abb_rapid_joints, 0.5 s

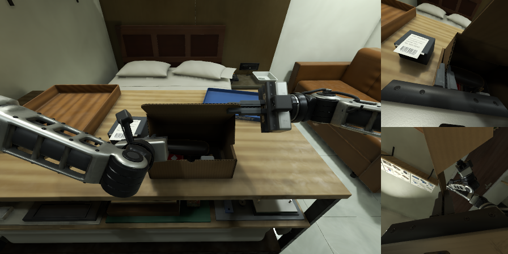R joints 86 57 -98 96 5 53 34, 452 -86 1087, -3 100 0, -74 -2 -67, 2. L joints 98 34 -121 131 -164 88 119, 472 123 968, 89 5 -45, 8 -100 5, 2. Torso joints 404. Base. Head 2 39. Camera 125 2 1289, 78 2 -62, 3 -100 0
T_ROB_R: MoveAbsJ [86.5,56.6,-98.4,96.0,5.4,52.9,33.9], vmax, fine, tool0;
T_ROB_R: g_MoveTo 2.2;
T_ROB_L: MoveAbsJ [98.4,34.0,-121.0,131.4,-163.6,88.4,119.4], vmax, fine, tool0;
T_ROB_L: g_MoveTo 2.2;
Set_torso [404.5];
Set_base [0.0,0.0,0.0];
Set_head [1.5,38.6];

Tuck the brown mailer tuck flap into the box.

T_ROB_R: MoveAbsJ [86.5,56.5,-98.4,96.2,5.4,52.7,34.0], vmax, fine, tool0;
T_ROB_R: g_MoveTo 0.0;
T_ROB_L: MoveAbsJ [98.5,34.5,-121.5,131.7,-164.1,88.0,118.9], vmax, fine, tool0;
T_ROB_L: g_MoveTo 29.4;
Set_base [0.1,0.1,0.0];
Set_head [1.6,38.6];
